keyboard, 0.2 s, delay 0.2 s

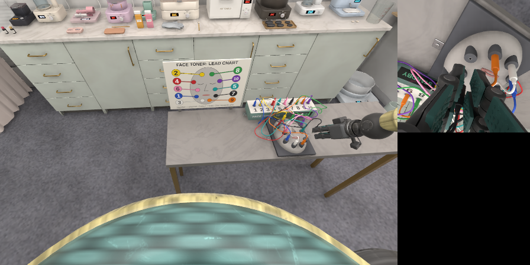R 537 673 501, -18 84 51, -95 0 -33, 11. Base. Camera 810, 0 80 60, 100 0 0

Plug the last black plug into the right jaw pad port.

> a3 f13 w1 x5
